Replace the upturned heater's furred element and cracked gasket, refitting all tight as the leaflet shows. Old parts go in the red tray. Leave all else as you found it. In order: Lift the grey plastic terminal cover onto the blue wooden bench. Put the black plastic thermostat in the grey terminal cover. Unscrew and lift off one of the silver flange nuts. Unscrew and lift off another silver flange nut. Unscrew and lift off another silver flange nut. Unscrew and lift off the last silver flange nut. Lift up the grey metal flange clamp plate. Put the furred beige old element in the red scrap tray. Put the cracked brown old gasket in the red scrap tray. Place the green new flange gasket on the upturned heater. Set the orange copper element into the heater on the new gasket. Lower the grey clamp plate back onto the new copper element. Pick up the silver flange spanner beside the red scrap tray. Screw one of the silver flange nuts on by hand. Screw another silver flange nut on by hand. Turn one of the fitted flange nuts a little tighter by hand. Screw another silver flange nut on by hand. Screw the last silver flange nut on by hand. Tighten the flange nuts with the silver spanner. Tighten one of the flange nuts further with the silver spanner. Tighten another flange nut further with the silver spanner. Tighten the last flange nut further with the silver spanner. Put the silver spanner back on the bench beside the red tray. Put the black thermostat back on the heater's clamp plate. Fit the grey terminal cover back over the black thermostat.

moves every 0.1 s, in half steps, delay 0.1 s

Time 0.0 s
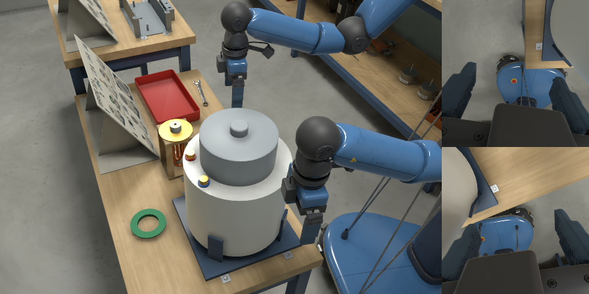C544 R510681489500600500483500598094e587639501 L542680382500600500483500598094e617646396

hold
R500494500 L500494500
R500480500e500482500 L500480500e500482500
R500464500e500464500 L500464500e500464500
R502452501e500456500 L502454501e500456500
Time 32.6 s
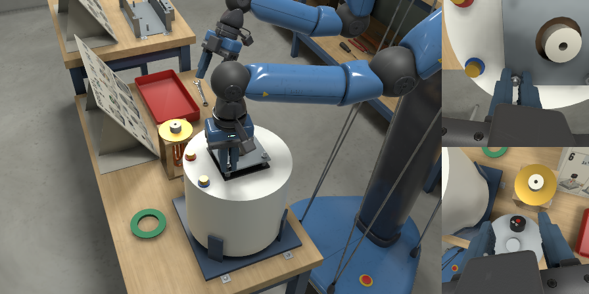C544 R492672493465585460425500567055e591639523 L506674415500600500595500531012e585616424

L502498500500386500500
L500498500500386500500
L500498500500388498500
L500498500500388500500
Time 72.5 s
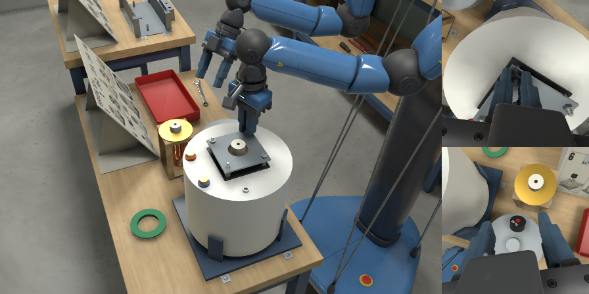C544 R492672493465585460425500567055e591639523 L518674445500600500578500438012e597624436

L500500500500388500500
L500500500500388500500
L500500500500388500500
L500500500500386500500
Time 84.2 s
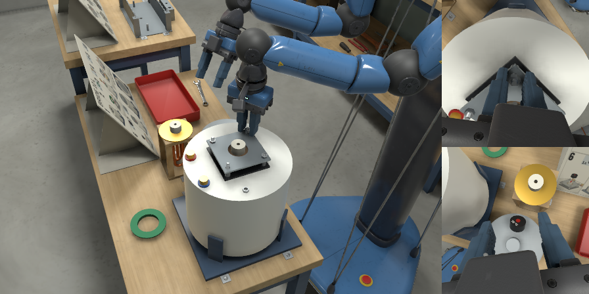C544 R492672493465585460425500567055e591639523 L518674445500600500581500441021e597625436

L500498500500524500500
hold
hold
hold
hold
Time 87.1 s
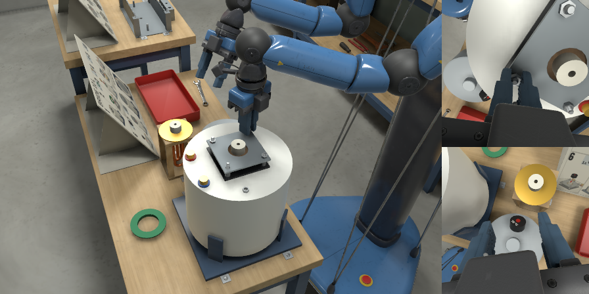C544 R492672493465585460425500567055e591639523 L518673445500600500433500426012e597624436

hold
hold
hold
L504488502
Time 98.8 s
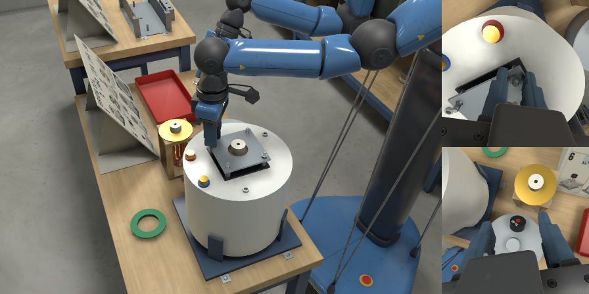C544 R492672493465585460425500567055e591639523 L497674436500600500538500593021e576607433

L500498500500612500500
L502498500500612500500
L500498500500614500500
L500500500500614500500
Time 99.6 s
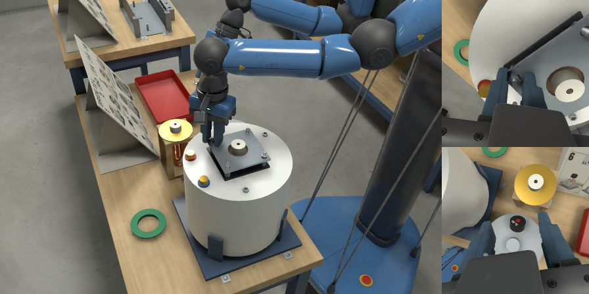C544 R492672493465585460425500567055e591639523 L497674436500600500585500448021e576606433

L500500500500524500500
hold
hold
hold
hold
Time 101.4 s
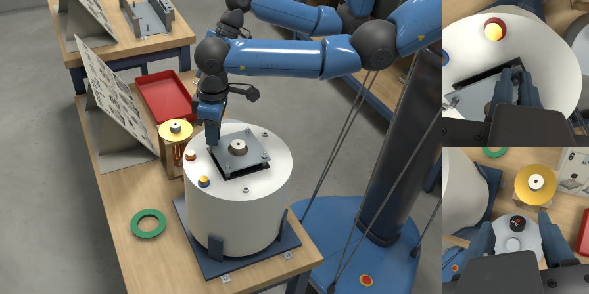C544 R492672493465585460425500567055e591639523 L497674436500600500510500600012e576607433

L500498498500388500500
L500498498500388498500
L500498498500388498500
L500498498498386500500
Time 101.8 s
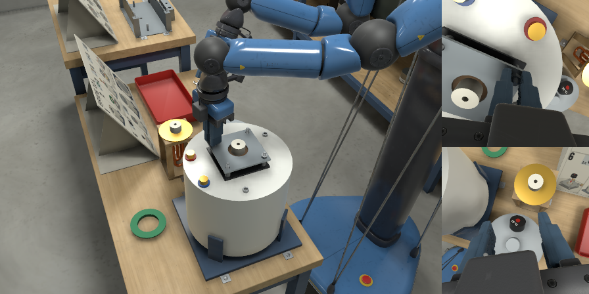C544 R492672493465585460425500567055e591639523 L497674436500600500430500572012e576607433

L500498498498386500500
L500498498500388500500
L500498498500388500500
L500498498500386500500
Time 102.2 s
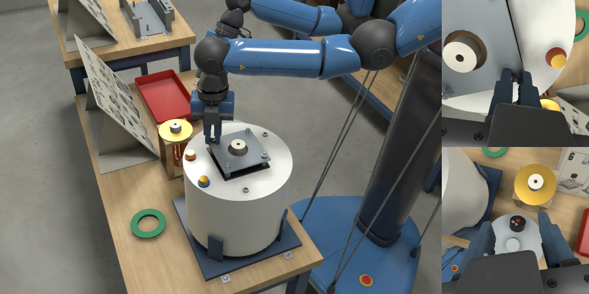C544 R492672493465585460425500567055e591639523 L497674436500600500400500492012e576607433

L500498498500388498500
L502498498500388498500
L502498498498386500500
L502498498498396498500
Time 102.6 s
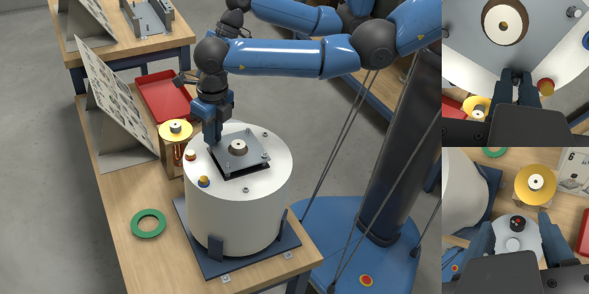C544 R492672493465585460425500567055e591639523 L496674436500600500442500419012e576607433

L502500498500436498500
L502500498500478500510
L502500498500496500509
hold
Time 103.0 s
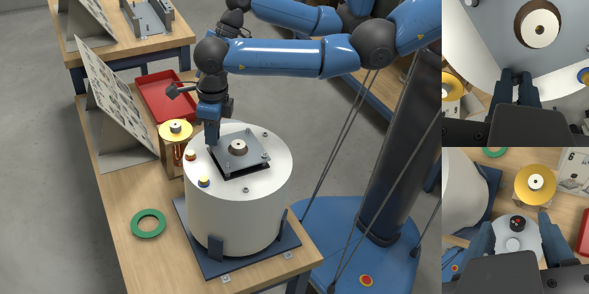C544 R492672493465585460425500567055e591639523 L496674436500600500478500402012e576606433

hold
L502498500500510500500
L502498502500550500500
L500500502500592500500
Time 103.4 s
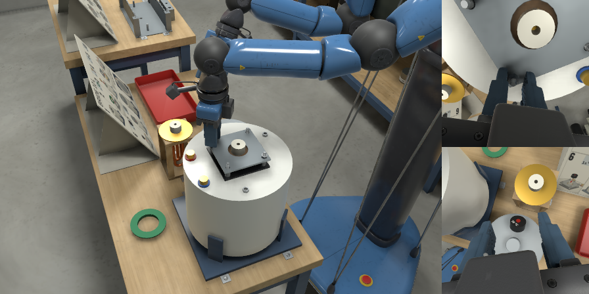C544 R492672493465585460425500567055e591639523 L497674436500600500470500404021e576607433

L500500500500610500500
L500500500500612500500
L500500500500612500500
L500498500500612500500
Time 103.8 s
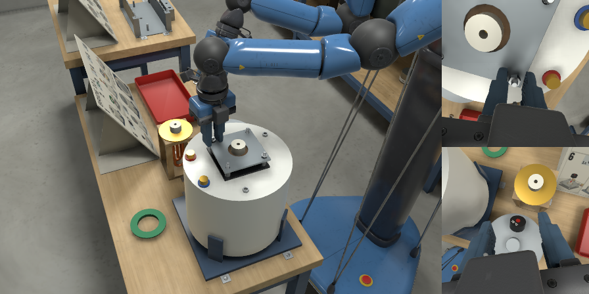C544 R492672493465585460425500567055e591639523 L497674436500600500410500457021e576606433

L500498500500614500500
L502500500500614500500
L500500500500612500500
L500500500500612500500
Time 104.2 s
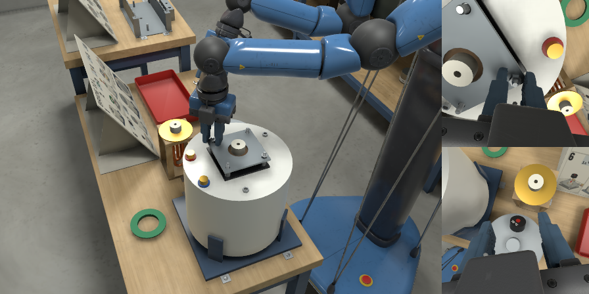C544 R492672493465585460425500567055e591639523 L497674436500600500409500542021e576607433

L500498500502612500500
L502498500502612500500
L500500500500614500500
L500500500500614500500
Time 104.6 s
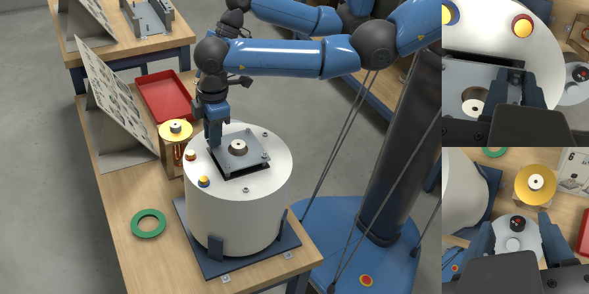C544 R492672493465585460425500567055e591639523 L497674436500600500473500596021e576607433

L500498500500612500500
L500498500500612500500
L502500500500612500500
L502500500500612500500
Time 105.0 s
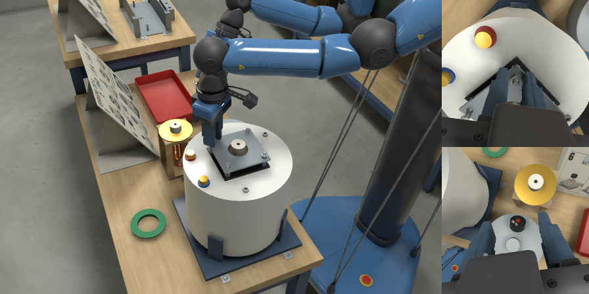C544 R492672493465585460425500567055e591639523 L496674436500600500557500582021e576606433

L500500500500614500500
L500500502500614500500
L500498500500612502500
L500498500500612502500
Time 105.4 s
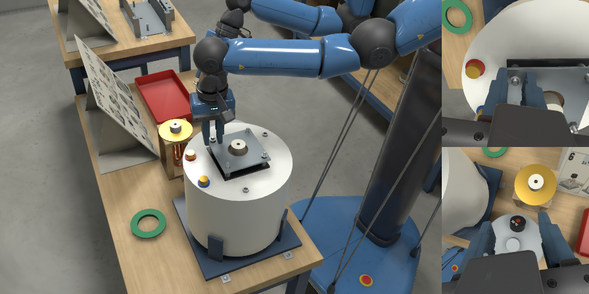C544 R492672493465585460425500567055e591639523 L497674436500600500600500509021e576606433

L500500500500614500500
L502500500500604500479
L500500500500564500500
L500500500500524500500
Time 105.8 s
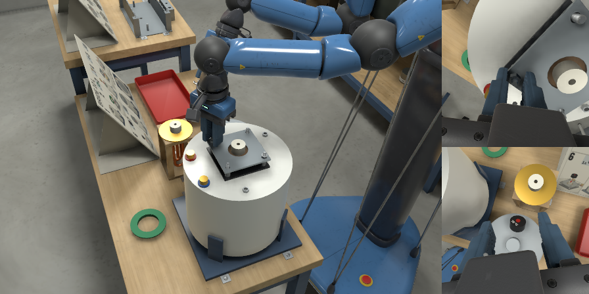C544 R492672493465585460425500567055e591639523 L497674436500600500577500436021e576607433

hold
hold
hold
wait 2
L502500500500452500500
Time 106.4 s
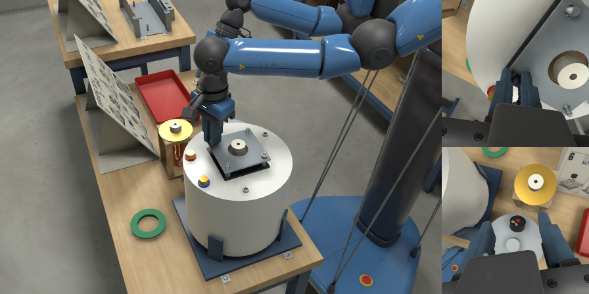C544 R492672493465585460425500567055e591639523 L496674436500600500573500432012e576607433

L502500500500402500500
L502500500500388500500
L502500500500388500500
L500500500500388500500
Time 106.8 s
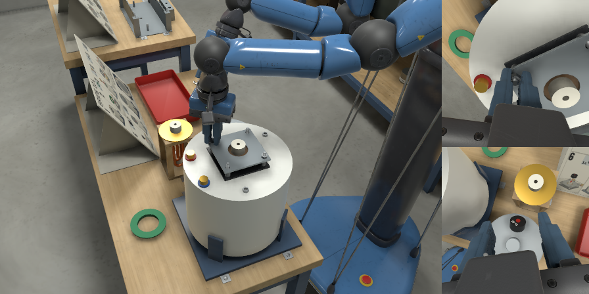C544 R492672493465585460425500567055e591639523 L497674436500600500599500484012e576607433

L500500500500388500500
L500500500500386500500
L500500500500386500500
L500500500500388500500
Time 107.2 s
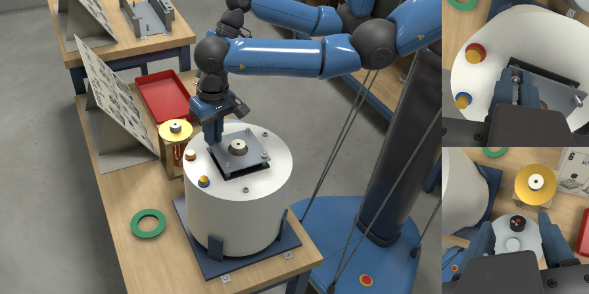C544 R492672493465585460425500567055e591639523 L497674436500600500576500565012e576607433

L500500500500388500500
L500500500500388500500
L500500498500388500500
L500500498500386500500
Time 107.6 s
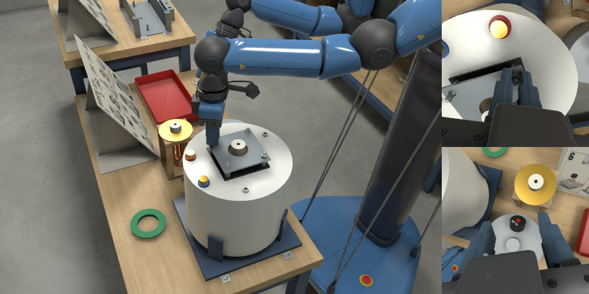C544 R492672493465585460425500567055e591639523 L497674436500600500499500600012e576607433

L500500498500386500500
L500500498500388500500
L500500498500388500500
L500500498500388500500
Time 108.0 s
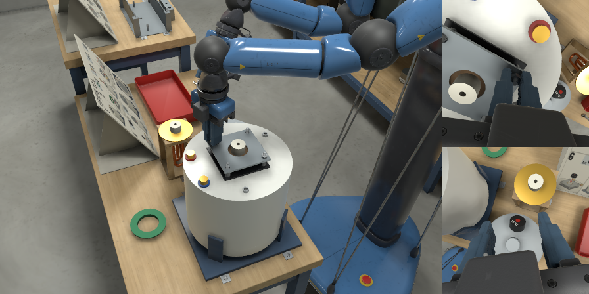C544 R492672493465585460425500567055e591639523 L497674436500600500423500563012e576607433

L500500498500386500500
L500500498500386500500
L500500498498388500500
L500500498498388498500
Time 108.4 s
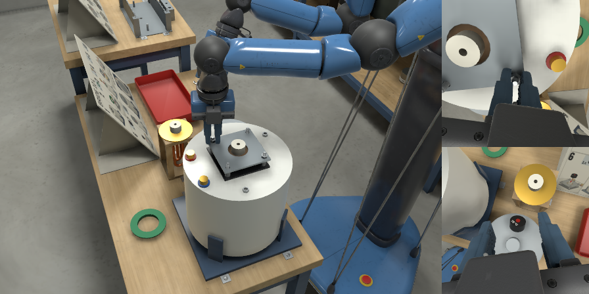C544 R492672493465585460425500567055e591639523 L497674436500600500402500481012e576607433

L502500498500386500500
L502500498500386500500
L502500498500396498500
L502500498500436498500
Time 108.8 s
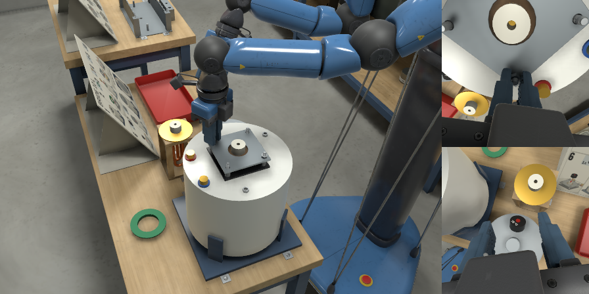C544 R492672493465585460425500567055e591639523 L496674436500600500451500413012e576607433

L502500498500478500510
L502500498500498500509
hold
hold
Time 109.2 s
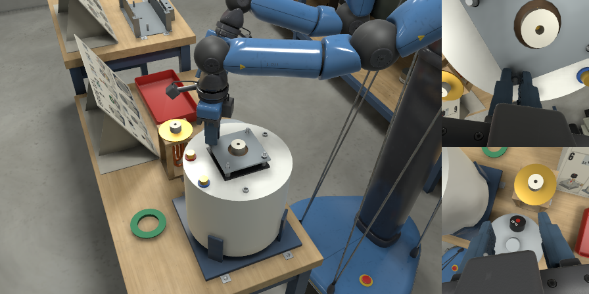C544 R492672493465585460425500567055e591639523 L496674436500600500478500402012e576607433

hold
hold
L500498502500508500500
L500498502500548500500
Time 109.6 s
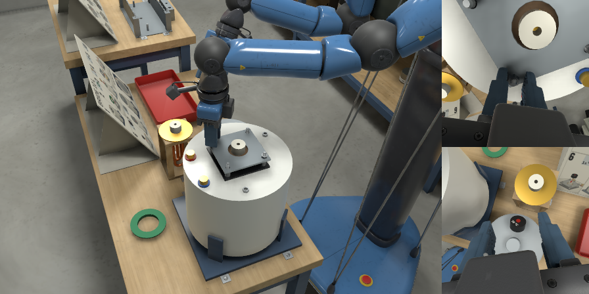C544 R492672493465585460425500567055e591639523 L497674436500600500478500402021e576607433

L500498500500592500500
L500500500500610500500
L500500500500612500500
L500500500500612500500
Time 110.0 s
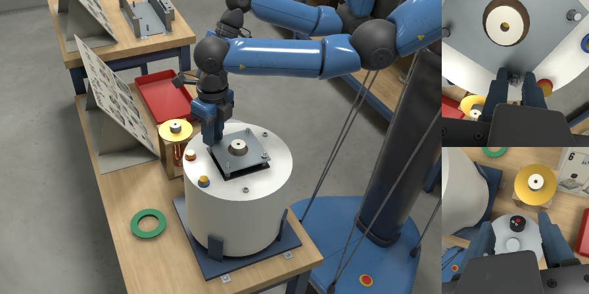C544 R492672493465585460425500567055e591639523 L497674436500600500428500431021e576607433

L500500500500612500500
L500498500500614500500
L500498500500614500500
L502500500500612500500
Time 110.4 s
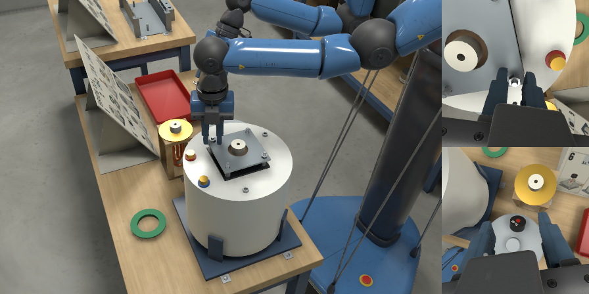C544 R492672493465585460425500567055e591639523 L496674436500600500401500511021e576606433

L502500500500612500500
L500500500500614500500
L500500500500612500500
L500498500500612500500
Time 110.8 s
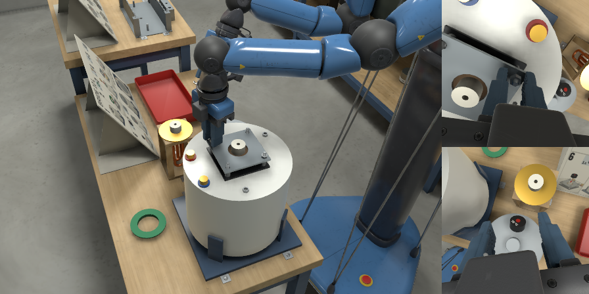C544 R492672493465585460425500567055e591639523 L497674436500600500444500583021e576607433

L502498500500612500500
L502500500500612500500
L500500500500614500500
L500500500500614500500
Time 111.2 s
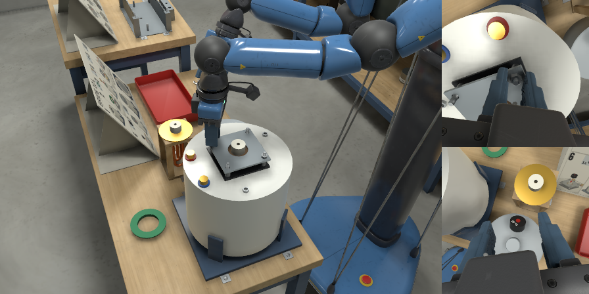C544 R492672493465585460425500567055e591639523 L497674436500600500527500596021e576607433

L500500500500612500500
L500500500500612500500
L500498500500612500500
L500498500500612500500
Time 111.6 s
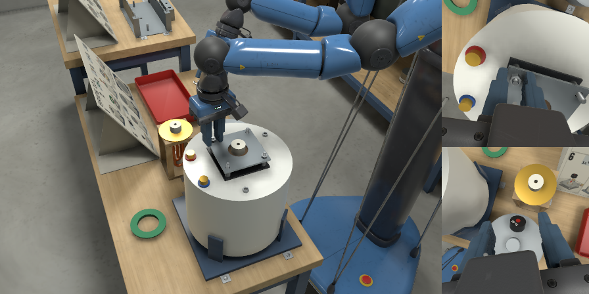C544 R492672493465585460425500567055e591639523 L497674436500600500591500541021e576607433

L500500500500612500500
L502500500500614500500
L500498500500606500479
L500498500500566500500
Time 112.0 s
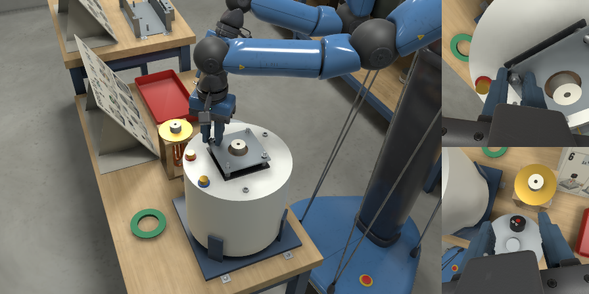C544 R492672493465585460425500567055e591639523 L497674436500600500590500457021e576607433

L500500502500524500500
L502500500
hold
hold
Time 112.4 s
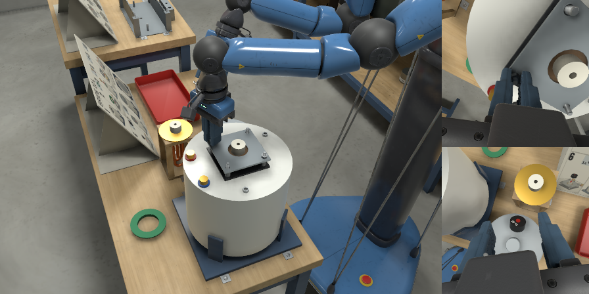C544 R492672493465585460425500567055e591639523 L496674436500600500573500432012e576606433

hold
hold
L502500500500450500500
L502500500500402500500
L502500500500388500500
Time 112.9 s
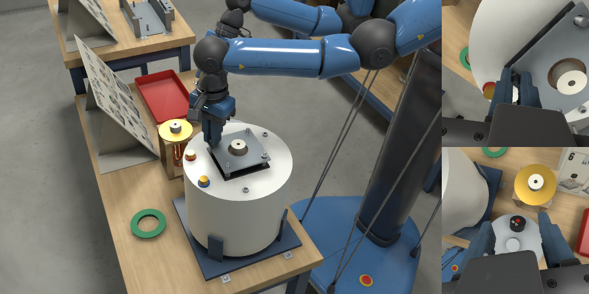C544 R492672493465585460425500567055e591639523 L496674436500600500589500454012e576606433

L502500500500388500500
L500500500500388500500
L500500500500388498500
L500500500500386498500
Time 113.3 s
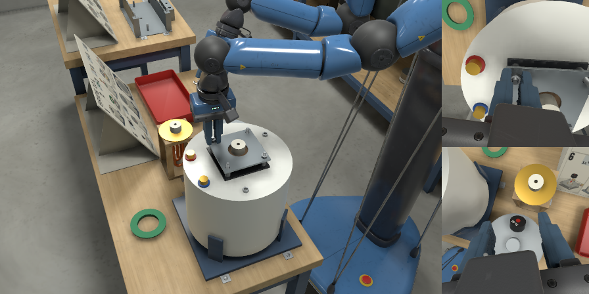C544 R492672493465585460425500567055e591639523 L497674436500600500593500537012e576607433

L500500500500386500500
L500500500500388500500
L500500500500388498500
L498500500500386500500
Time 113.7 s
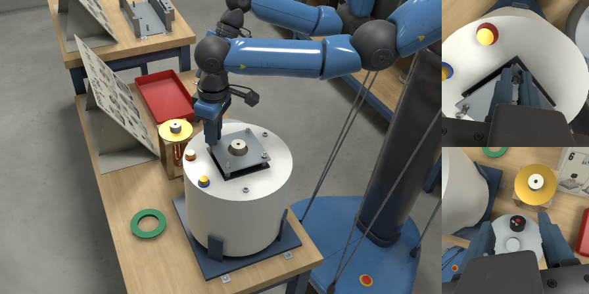C544 R492672493465585460425500567055e591639523 L497673436500600500532500595012e576607433

L498500500500386500500
L498500498500388500500
L498500498500388500500
L498500498498386500500
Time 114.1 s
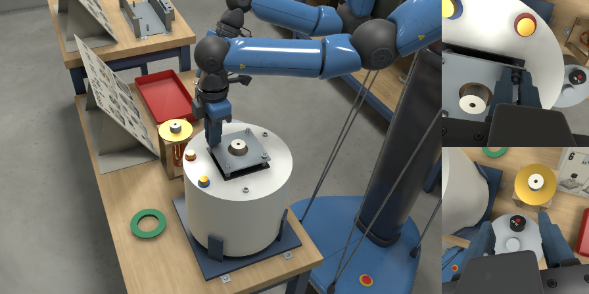C544 R492672493465585460425500567055e591639523 L497673436500600500447500585012e576607433

L500500498498386500500
L500500498500388500500
L500500496500388500500
L500500496500386500500
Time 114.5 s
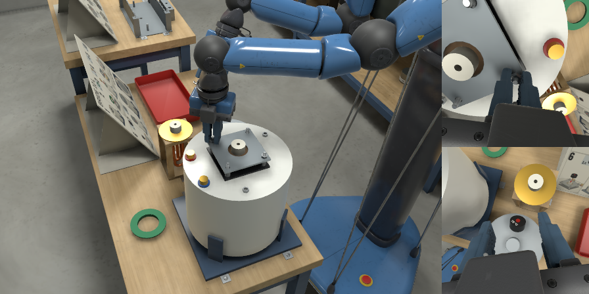C544 R492672493465585460425500567055e591639523 L497673436500600500401500514012e576607433

L500500496500386500500
L500500496500388500500
L502500498500388498500
L502500498500386498500
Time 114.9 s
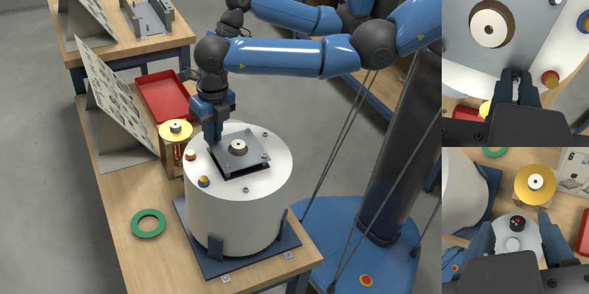C544 R492672493465585460425500567055e591639523 L496673436500600500425500433012e576607433

L502500498498394498500
L502500498500436500500
L502500498500480500510
L502500498500496498509
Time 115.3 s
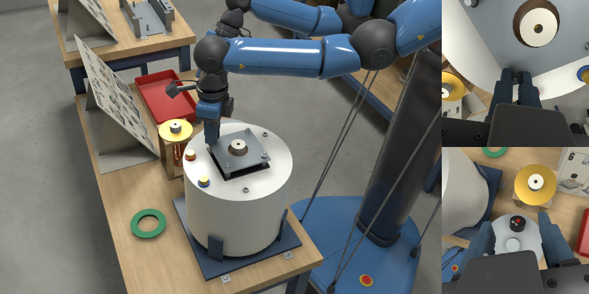C544 R492672493465585460425500567055e591639523 L496673436500600500478500403012e576607433

L502500498500500500500
hold
L502500500500508500500
L500500502500548500500
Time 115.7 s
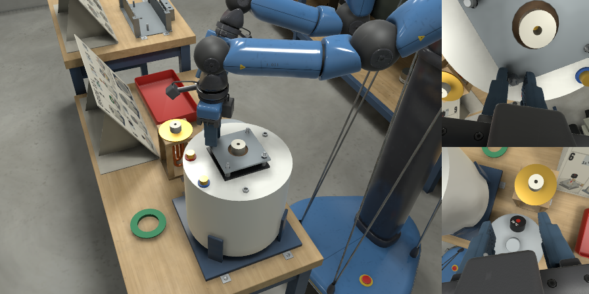C544 R492672493465585460425500566055e591639523 L497673436500600500477500403021e576607433

L500500502500592500500
L500498500500610500500
L500498500500614500500
L500500500500612500500
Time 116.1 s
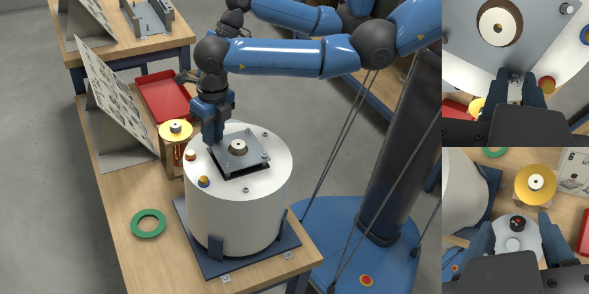C544 R492672493465585460425500567055e591639523 L497673436500600500421500439021e576607433

L502500500500612500500
L502498500500614500500
L500500500500612500500
L500500500500612500500
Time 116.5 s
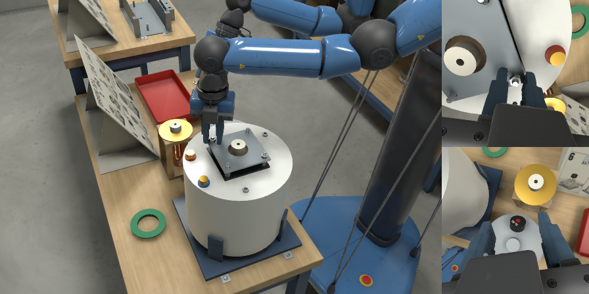C544 R492672493465585460425500567055e591639523 L497673436500600500402500522021e576607433

L500498500500614500500
L500500500500612500500
L500500500500612500500
L500498500500614500500
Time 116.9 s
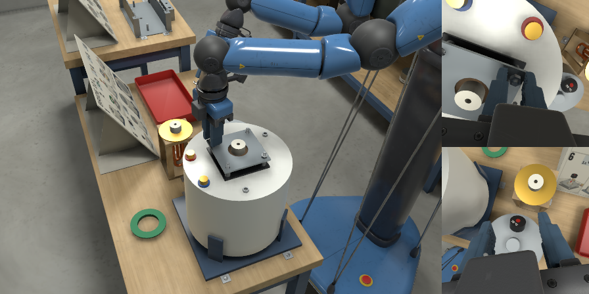C544 R492672493465585460425500567055e591639523 L497674436500600500453500588021e576607433

L502498500500614500500
L502500500500612500500
L500500500500612500500
L500500500500612500500
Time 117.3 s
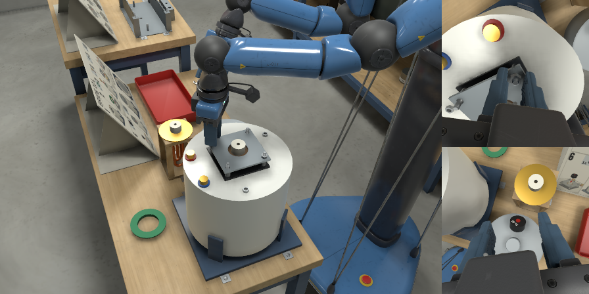C544 R492672493465585460425500567055e591639523 L497673436500600500538500593021e576607433

L500500500500612500500
L500500500500614500500
L500498500500614500500
L500498500500612500500
